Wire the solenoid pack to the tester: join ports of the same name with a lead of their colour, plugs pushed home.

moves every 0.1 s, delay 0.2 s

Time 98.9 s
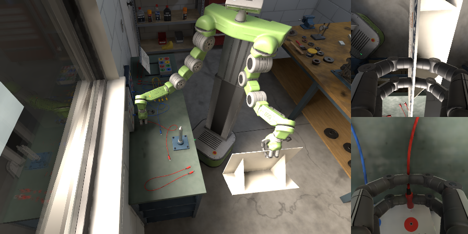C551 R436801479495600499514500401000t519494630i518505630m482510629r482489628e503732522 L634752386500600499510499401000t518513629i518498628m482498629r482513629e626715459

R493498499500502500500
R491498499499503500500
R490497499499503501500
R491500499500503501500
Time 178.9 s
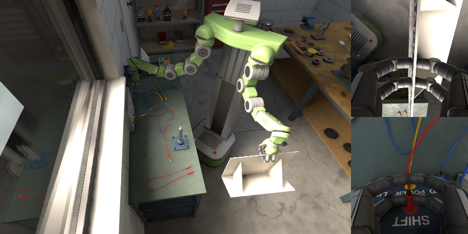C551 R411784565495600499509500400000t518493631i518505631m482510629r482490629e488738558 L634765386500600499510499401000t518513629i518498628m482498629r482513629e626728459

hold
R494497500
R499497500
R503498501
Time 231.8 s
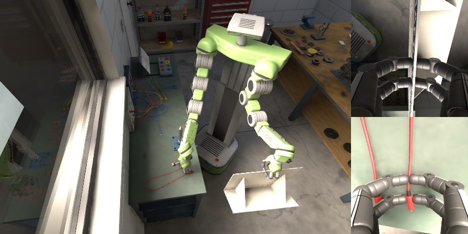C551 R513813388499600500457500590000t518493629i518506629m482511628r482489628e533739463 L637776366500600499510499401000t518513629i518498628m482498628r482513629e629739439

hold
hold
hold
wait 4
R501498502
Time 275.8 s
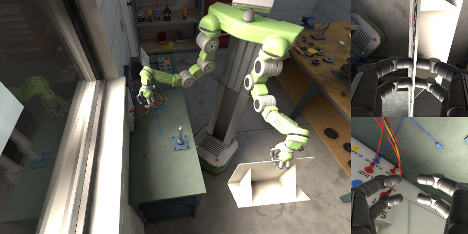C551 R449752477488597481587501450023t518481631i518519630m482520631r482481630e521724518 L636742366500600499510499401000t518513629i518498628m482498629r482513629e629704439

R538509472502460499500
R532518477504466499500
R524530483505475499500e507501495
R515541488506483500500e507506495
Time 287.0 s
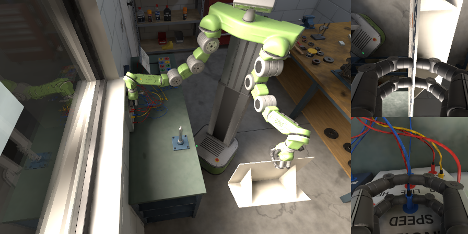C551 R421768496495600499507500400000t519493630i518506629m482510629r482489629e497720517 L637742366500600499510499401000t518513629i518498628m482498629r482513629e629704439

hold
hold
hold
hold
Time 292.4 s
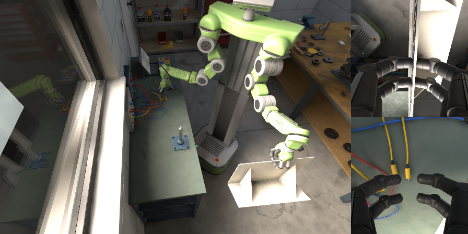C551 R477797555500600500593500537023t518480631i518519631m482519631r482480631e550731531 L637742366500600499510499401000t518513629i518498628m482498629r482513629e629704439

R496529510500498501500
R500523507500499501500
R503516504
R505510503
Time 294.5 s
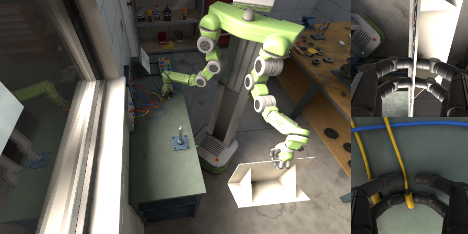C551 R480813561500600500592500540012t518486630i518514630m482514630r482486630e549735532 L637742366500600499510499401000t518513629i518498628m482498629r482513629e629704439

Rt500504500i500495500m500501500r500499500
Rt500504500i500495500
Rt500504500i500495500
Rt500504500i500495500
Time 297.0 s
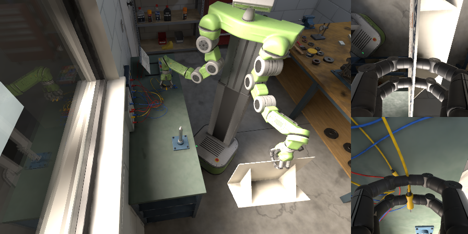C551 R478783564497595470600501494000t517495628i518504628m482510628r482490628e541727538 L636742366500600499510499401000t518513629i518498628m482498629r482513629e629704439

R497438507485538506500
R497437506487539507500
R497436505490540507500
R497435505493541507500t501519485
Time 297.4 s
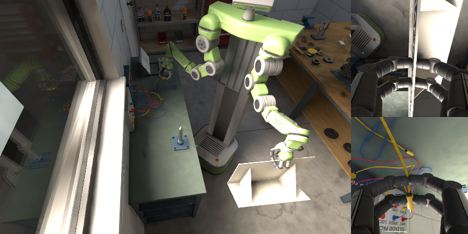C551 R475758567469585458582502443000t517495628i518504628m482510628r482490628e544726538 L636742366500600499510499401000t518513629i518498628m482498629r482513629e629704439

R496435504494541507500
R496434504495541508500
R496434503496539509500
R496435502498536510500
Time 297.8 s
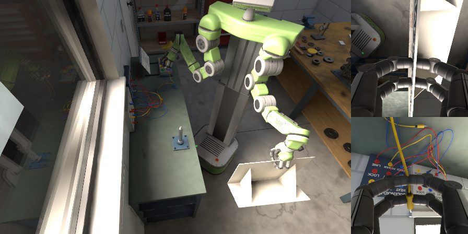C551 R473731569441577477537501407000t518495629i518504629m482510628r482490628e547729535 L637742366500600499510499401000t518513629i518498628m482498629r482513629e629704439

R497435502499533511500
R497435503500530512500
R497435502502526512500
R497435502503523513500
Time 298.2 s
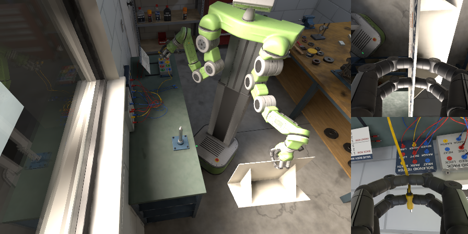C551 R471704571427568510487501401000t518495629i518504629m482510628r482490628e543727538 L637742366500600499510499401000t518513629i518498628m482498629r482513629e629704439

R498435502504522513500
R498435502506521513500
R498435502507521512500
R498436502508521512500
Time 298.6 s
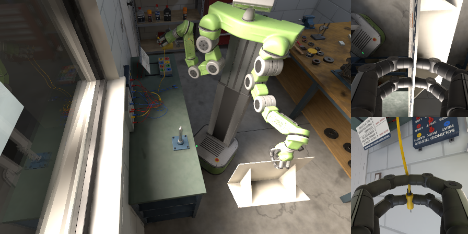C551 R470677572424553538456500410000t518495629i518504629m482510628r482490628e534716538 L637742366500600499510499401000t518513629i518498628m482498629r482513629e629704439

R498441502508519511500
R498446502508517509500e455475481
R498455502508515507500e451479481
R497464502506512506500e458483482
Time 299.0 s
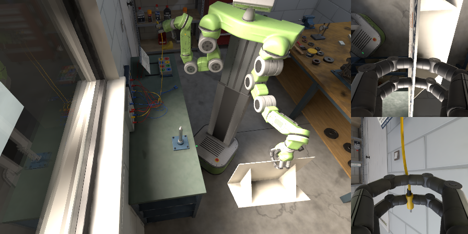C551 R469651572431537563433500426000t518495629i518504629m482510628r482490628e521702532 L637742366500600499510499401000t518513629i518498628m482498629r482513629e629704439

R498476503505509504500e473488487
R500484503503506503500i500470473e482493491
R502492503t500520483m500470477
Rr500530477
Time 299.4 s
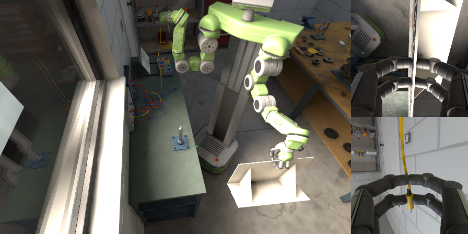C551 R468637573440527575422500437000t518494629i518505629m482510628r482490628e508697526 L636742366500600499510499401000t518513629i518498628m482498629r482513629e629705439

R502499502501500500500
hold
hold
Rm500470476
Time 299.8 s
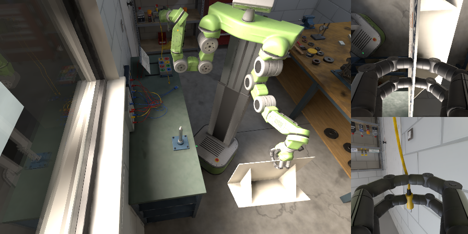C551 R469636573440525576421500438000t518494629i518505630m482510629r482490629e507697526 L637742366500600499510499401000t518513629i518498628m482498629r482513629e629704439

hold
R500501503
hold
hold
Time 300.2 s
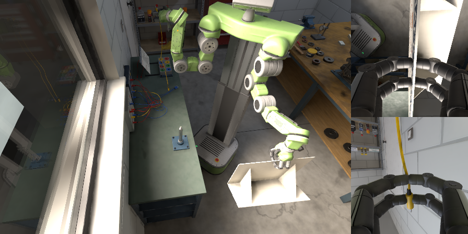C551 R468636573440525576421500438000t518494629i518505630m482510629r482490629e507697526 L636742366500600499510499401000t518513629i518498628m482498629r482513629e629704439

hold
hold
hold
hold
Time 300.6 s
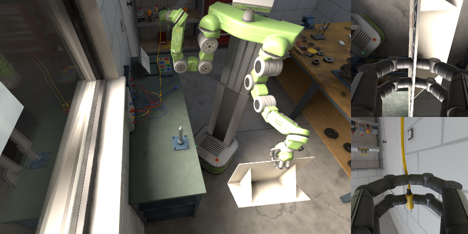C551 R468636573441525576421500438000t518494629i518505630m482510629r482490629e507697526 L636742366500600499510499401000t518513629i518498628m482498629r482513629e629705439

hold
hold
hold
hold
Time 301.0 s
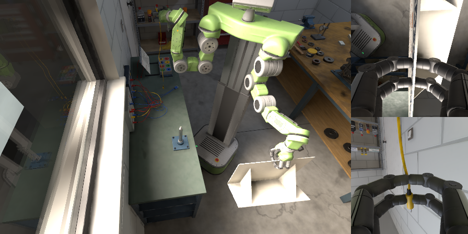C551 R468636573440525576421500438000t518494629i518505630m482510629r482490629e507697526 L636742366500600499510499401000t518513629i518498628m482498629r482513629e629705439

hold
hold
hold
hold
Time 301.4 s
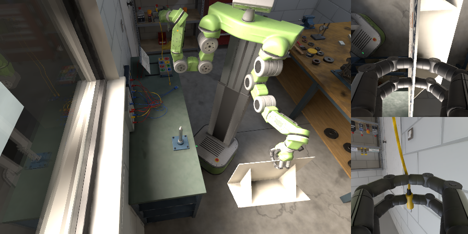C551 R468636573440525576421500438000t518494629i518505630m482510629r482490629e507697526 L636742366500600499510499401000t518513629i518498628m482498629r482513629e629705439

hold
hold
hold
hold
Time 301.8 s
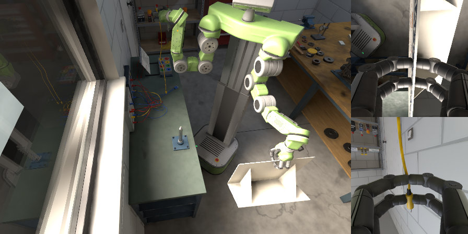C551 R468636573440525576421500438000t518494629i518505630m482510629r482490629e507697526 L636742366500600499510499401000t518513629i518498628m482498629r482513629e629705439

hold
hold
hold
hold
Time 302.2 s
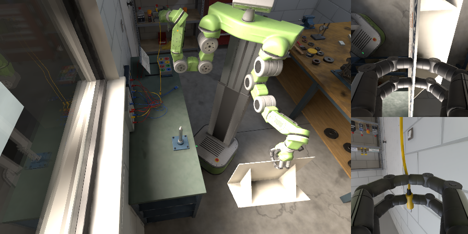C551 R468636573440525576421500438000t518494629i518505630m482510629r482490629e507697526 L636742366500600499510499401000t518513629i518498628m482498629r482513629e629705439

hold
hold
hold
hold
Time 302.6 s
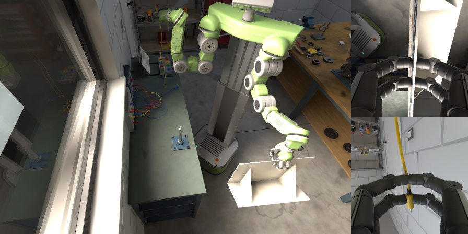C551 R468636573440525576421500438000t518494629i518505630m482510629r482490629e507697526 L636742366500600499510499401000t518513629i518498628m482498629r482513629e629705439

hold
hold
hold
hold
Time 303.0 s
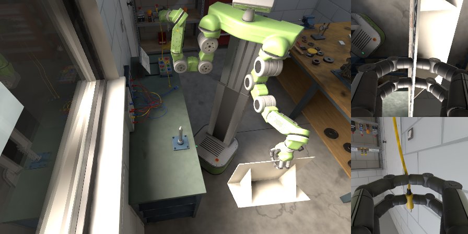C551 R468636573440525576421500438000t518494629i518505630m482510629r482490629e507697526 L636742366500600499510499401000t518513629i518498628m482498629r482513629e629705439

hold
Lt500489492r500482488
hold
hold
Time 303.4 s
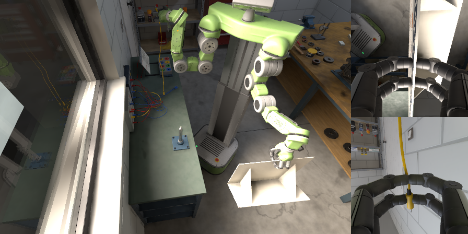C551 R468636573440525576421500438000t518494629i518505630m482510629r482490629e507697526 L636742366500600499510499401000t518513629i518498628m482498629r482513629e629705439

hold
hold
hold
hold
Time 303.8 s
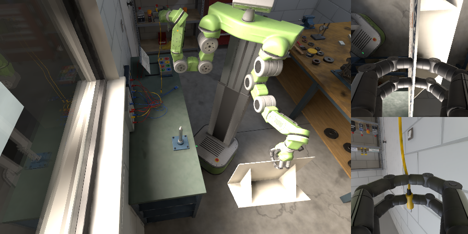C551 R468636573440525576421500438000t518494629i518505630m482510629r482490629e507697526 L636742366500600499510499401000t518513629i518498628m482498629r482513629e629705439

hold
hold
hold
R501499498
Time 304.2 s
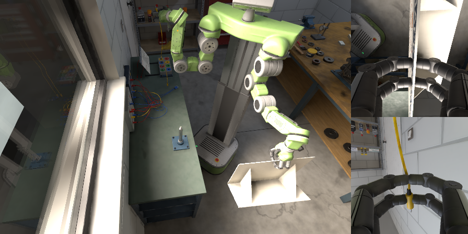C551 R468636573440525576421500438000t518494629i518505630m482510629r482490629e507697526 L636742366500600499510499401000t518513629i518498628m482498629r482513629e629705439

R501497494499499500500
R501495487499498500500
R501493480500497500500e496492480
R501490471500496500500e495490472
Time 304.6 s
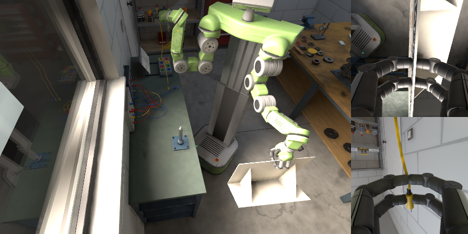C551 R468635571440526576422500438000t518494629i518505630m482510629r482490629e508696524 L636742366500600499510499401000t518513629i518498628m482498629r482513629e629705439

R500488465500495500500e501488467
R500485458500495500500
R501484453500494500500e506484455
R501483449499494500500
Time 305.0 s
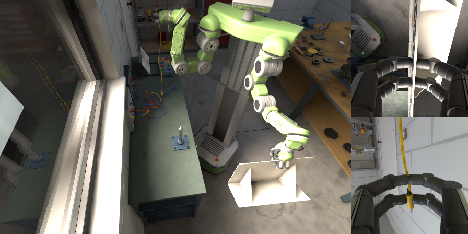C551 R468631558436526572426500433000t518494629i518505630m482510629r482490629e508691510 L636742366500600499510499401000t518513629i518498628m482498629r482513629e629704439

R501482447499493500500
R500482447500493500500
R500483447500493500500
R500485447500494500500
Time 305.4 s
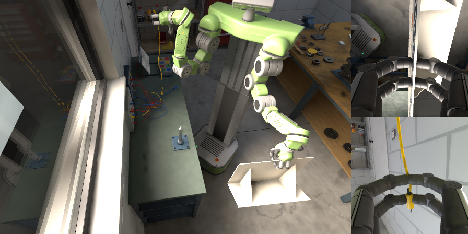C551 R468624536429526566432500427000t518494629i518505630m482510629r482490629e513683493 L636742366500600499510499401000t518513629i518498628m482498629r482513629e629704439

R500487447500495500500
R499489446500496500500
R499491446499497500500
R499494445499497500500
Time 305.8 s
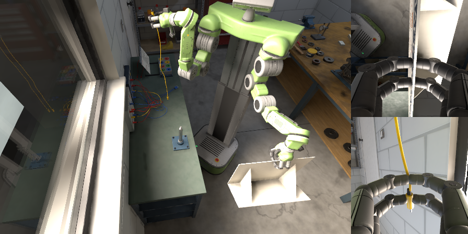C551 R468618513425526560437500422000t518494629i518505630m482510629r482490629e520677481 L637742366500600499510499401000t518513629i518498628m482498629r482513629e629704439

R499496446
R499499448
R499501451500499500500
R499503457499498499500
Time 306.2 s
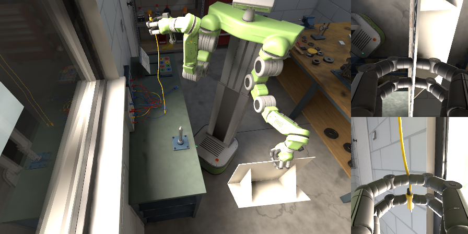C551 R468616489423527558440500420000t518494629i518505630m482510629r482490629e525672472 L637742366500600499510499401000t518513629i518498628m482498629r482513629e629704439

R499505462
R499506469499498499500
R499508474499497498500
R500509479498496497500
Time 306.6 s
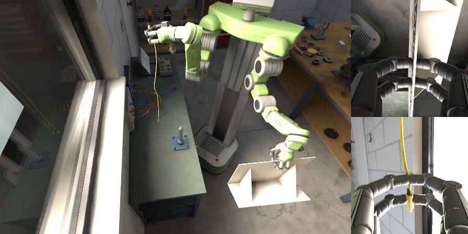C551 R468617470423528557441500419000t518494629i518505630m482510629r482490629e528669467 L637742366500600499510499401000t518513629i518498628m482498629r482513629e629704439

R500511483497496497500
R500511487497496497500
R499512488498496497500
R499512488498496497500
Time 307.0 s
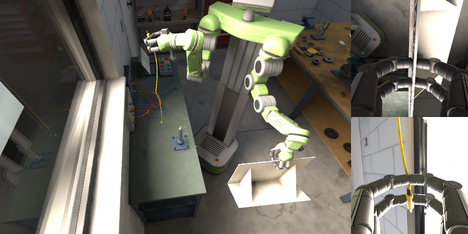C551 R468622461421532552445500417000t518494629i518505630m482510629r482490629e529668465 L637742366500600499510499401000t518513629i518498628m482498629r482513629e629704439

R500512488498496497500
R500511488498496497500
R500512488498496497500
R500512488498496496500
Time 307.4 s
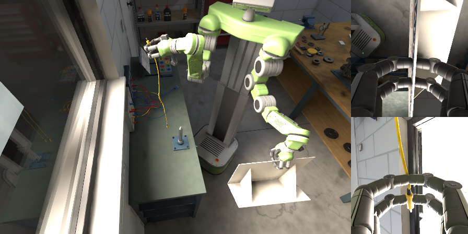C551 R468627455420537547449500414000t518494629i518505630m482510629r482490629e530669465 L637742366500600499510499401000t518513629i518498628m482498629r482513629e629704439

R500512488498496496500
R499511488498496497500
R499512488498496497500
R500512488498497496500
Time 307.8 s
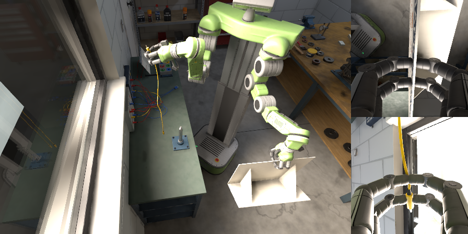C551 R468632449419542542454500411000t518494629i518505630m482510629r482490629e531670464 L637742366500600499510499401000t518513629i518498628m482498629r482513629e629704439

R500511488498497496500
R500511488498496497500
R500512490498496497500
R500514492498497497500
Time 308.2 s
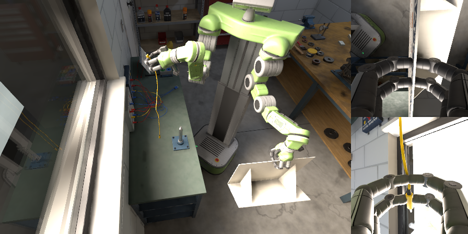C551 R468637442420546537458500409000t518494629i518505630m482510629r482490629e531670464 L637742366500600499510499401000t518513629i518498628m482498629r482513629e629704439

R500515494499498498500e502501507
R500516495499498498500
R500516497
R499517499
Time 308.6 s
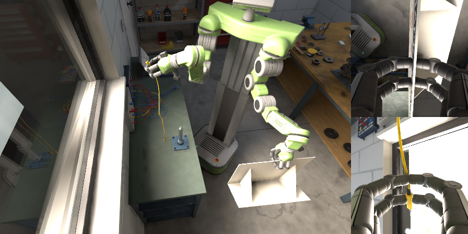C551 R468643438420549533462500408000t518494629i518505630m482510629r482490629e532671466 L637742366500600499510499401000t518513629i518498628m482498629r482513629e629704439

R499519501
R499520503499499499500
R499522506499498498500
R498524509499497497500
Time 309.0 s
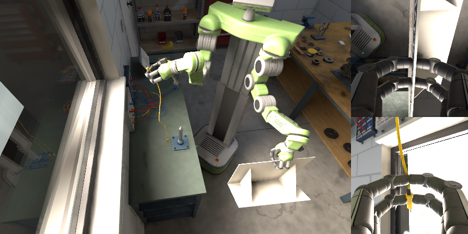C551 R468651437420550532463500407000t518494629i518505630m482510629r482490629e532678467 L637742366500600499510499401000t518513629i518498628m482498629r482513629e629704439

R497527513499496495500
R496531517498493493500
R495535520497492492500
R492539525497491491500
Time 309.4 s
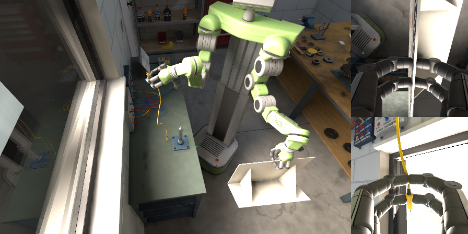C551 R467662440421555527468500405000t518494629i518505630m482510629r482490629e531687473 L637742366500600499510499401000t518513629i518498628m482498629r482513629e629704439

R491542530498491490500
R490544535498492491500
R489545538499493492500
R488546540499495494500
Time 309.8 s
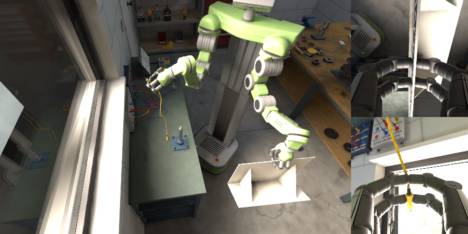C551 R464679450426565515481500402000t518494629i518505630m482510629r482490629e529700487 L637742366500600499510499401000t518513629i518498628m482498629r482513629e629704439

R487547541499496495500
R487548542500497494500
R487549543500498492500
R487551542499497489500
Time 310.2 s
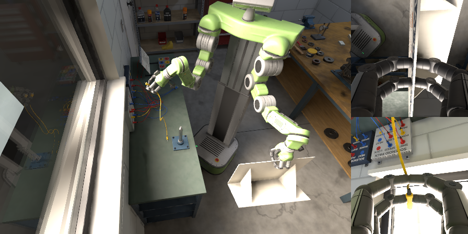C551 R459698465430571507489499401000t518494629i518505630m482510629r482490629e528717501 L637742366500600499510499401000t518513629i518498628m482498629r482513629e629704439

R487552541499496485500
R487554538499494480500
R487555536499492476500
R487557533500491474500
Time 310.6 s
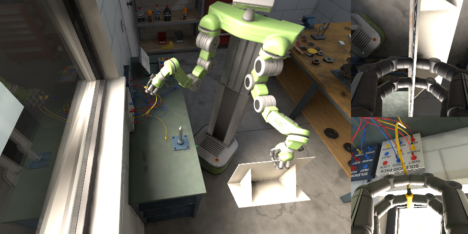C551 R454720482444583503494500400000t518494629i518505630m482510629r482490629e528726514 L637742366500600499510499401000t518513629i518498628m482498629r482513629e629704439

R487557531501492474500
R486558529501493476500
R484558529501493480500
R483558528501494485500
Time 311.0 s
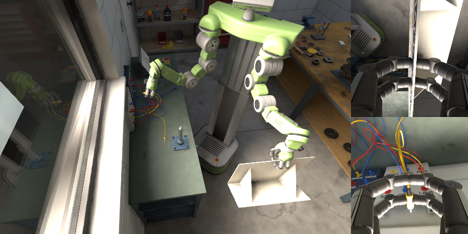C551 R450744495477597499506500400000t518494630i518505630m482510629r482490629e522726520 L637742366500600499510499401000t518513629i518498628m482498629r482513629e629704439

R482556527501496490500
R481555526501498495500
R480554526501499499500
R480551523
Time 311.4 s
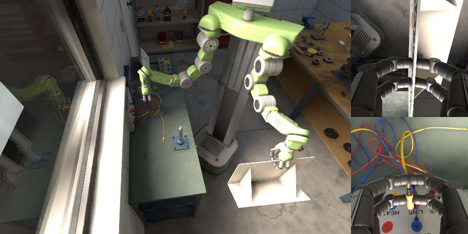C551 R442771507499600499514499401000t518494630i518505630m482510629r482490629e515731524 L636742366500600499510499401000t518513629i518498628m482498629r482513629e629704439

R481547519500500503500
R484540515
R486534512
R488526508501500503500
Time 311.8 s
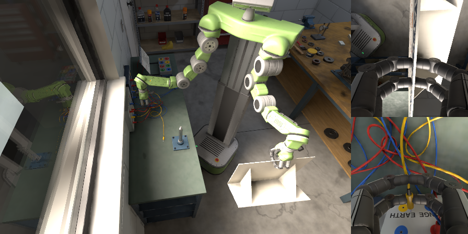C551 R435789514499600499514499401000t518494630i518505630m482510629r482490629e512733526 L636742366500600499510499401000t518513629i518498628m482498629r482513629e629704439

R491520505
R495513502
R497507501
hold
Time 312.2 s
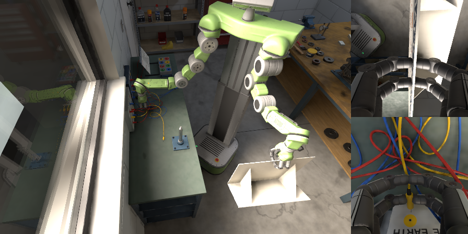C551 R431800517497600499514500401000t518494630i518505630m482510629r482490629e509732527 L636742366500600499510499401000t518513629i518498628m482498629r482513629e629704439

hold
R500500501
hold
hold
R497500500500501501500
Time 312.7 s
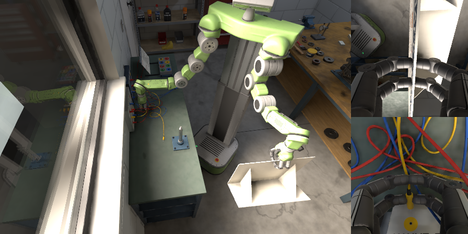C551 R430801517496600500514500401000t518494630i518505630m482510629r482490629e509732527 L636742366500600499510499401000t518513629i518498628m482498629r482513629e629704439

R493500499499502501500
R491500499499503501500
R490500500500503501500
R492500499500503501500
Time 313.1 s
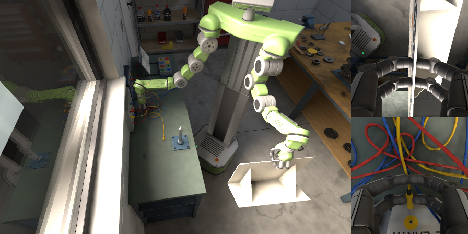C551 R428801517495600499512499401000t518494630i518505630m482510629r482490629e507731526 L636742366500600499510499401000t518513629i518498628m482498629r482513629e629704439

R491500499
R493500499
R493500500500501500500
R494500500
